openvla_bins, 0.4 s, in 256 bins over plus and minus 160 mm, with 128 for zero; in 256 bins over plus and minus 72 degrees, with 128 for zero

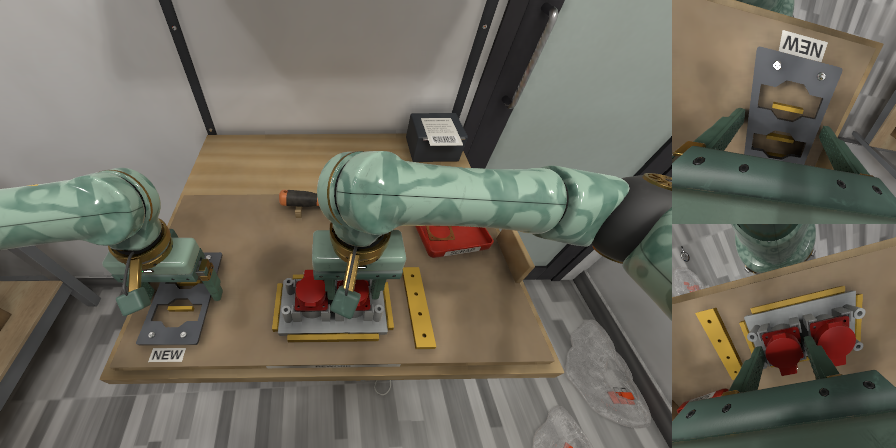R 26 100 465, -1 63 77, -100 1 -2, 55. L -255 113 509, -1 64 76, -100 0 -1, 104. Base. Head 0 50. Camera 500, 0 -64 -77

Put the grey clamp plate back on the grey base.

129 107 104 127 127 129 128 128 129 129 128 128 128 200 128 128 128 128 128
